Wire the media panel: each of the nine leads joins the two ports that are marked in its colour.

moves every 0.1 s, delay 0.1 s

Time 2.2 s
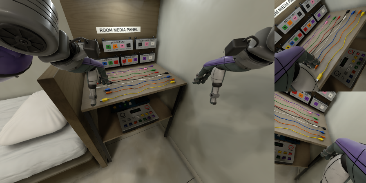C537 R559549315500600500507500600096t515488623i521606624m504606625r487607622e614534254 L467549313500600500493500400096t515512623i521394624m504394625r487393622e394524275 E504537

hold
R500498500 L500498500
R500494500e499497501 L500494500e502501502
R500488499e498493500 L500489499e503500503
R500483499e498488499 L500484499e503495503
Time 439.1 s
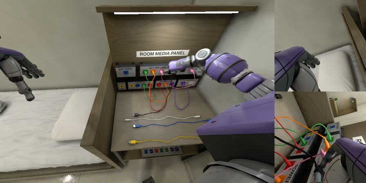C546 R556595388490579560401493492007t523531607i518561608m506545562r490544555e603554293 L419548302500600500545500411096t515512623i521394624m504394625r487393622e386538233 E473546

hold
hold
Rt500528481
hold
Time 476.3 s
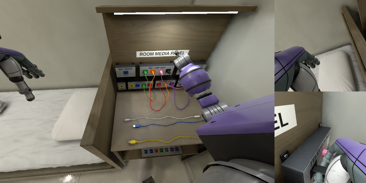C546 R584596391499584554599492514006t520532607i518562610m507545563r490543556e579584293 L419548302500600500545500411096t515512623i521394624m504394625r487393622e385538233 E473546

Rt500499500i500501500
R500501501t500499500i500502500
Rt500498500i499503500
Rt500497500i499502500
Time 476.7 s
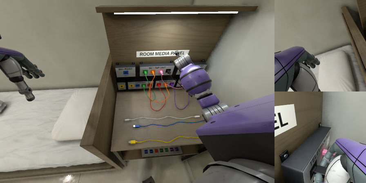C546 R584597391499584554599492514008t520531607i518563610m507545563r490543556e580584293 L419548302500600500545500411096t515512623i521394624m504394625r487393622e385538233 E473546

R500500500t499494500i499506499m500499502r500499502
Rt498496500i500504499m500499506r500499505
Rt498499500i500502499m500498507r500498507
Rt498501500i500499499m500499507r500498506
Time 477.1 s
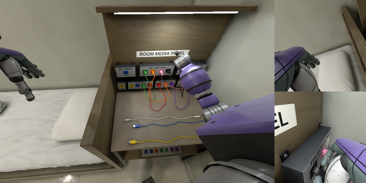C546 R584597391499584554599492514015t519526607i517568609m507543568r490541560e580584293 L419548302500600500545500411096t515512623i521394624m504394625r487393622e385538233 E473546

Ri500499499m499500505r500499505
Rm499501504
Rr500500502
hold
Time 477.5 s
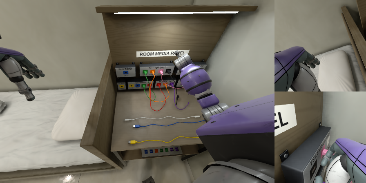C546 R584597391499584554599492514014t518527607i517567608m506543573r490540565e580584293 L419548302500600500545500411096t515512623i521394624m504394625r487393622e385538233 E473546

Rr500500501
hold
hold
hold
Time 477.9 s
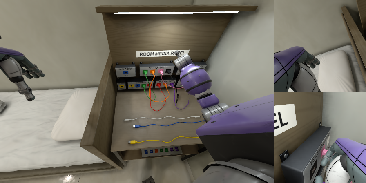C546 R584597391499584554599492514014t518527607i517568608m506543574r490540566e580584293 L419548302500600500545500411096t515512623i521394624m504394625r487393622e385538233 E473546

hold
hold
R500499492
R501499483e511503488
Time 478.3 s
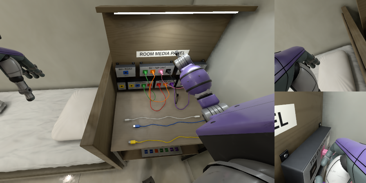C546 R584597391499584554599492514014t518527607i517568608m506543574r490540566e580584293 L419548302500600500545500411096t515512623i521394624m504394625r487393622e385538233 E473546

R501501472e514506480
R500503465e514509474
R498506461e512511470
R497508461e511511469
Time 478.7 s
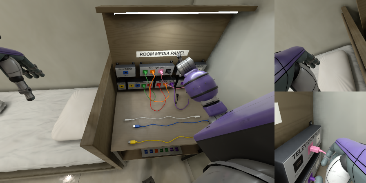C546 R584598377499584555599492514014t517527607i517568608m506543574r490540566e586587282 L419548302500600500545500411096t515512623i521394624m504394625r487393622e385538233 E473546

R495511461e509511468
R494514462
R494517463
R494518464
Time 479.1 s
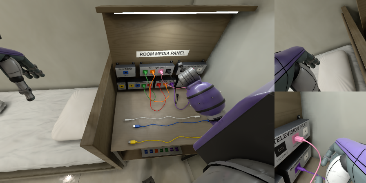C546 R581603361499584555599492514014t517527607i517568608m506543574r490540566e589592268 L419548302500600500545500411096t515512623i521394624m504394625r487393622e385538233 E473546

R494516468
R494515471
R495512478e502502479
R497509484e503500485
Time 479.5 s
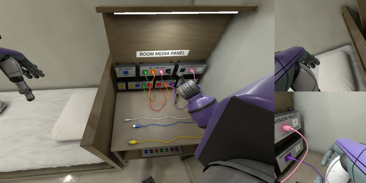C546 R579608350499584555599492514014t517527607i517568608m506543574r490540566e589595259 L419548302500600500545500411096t515512623i521394624m504394625r487393622e385538233 E473546

R498505492
R499502497
hold
hold
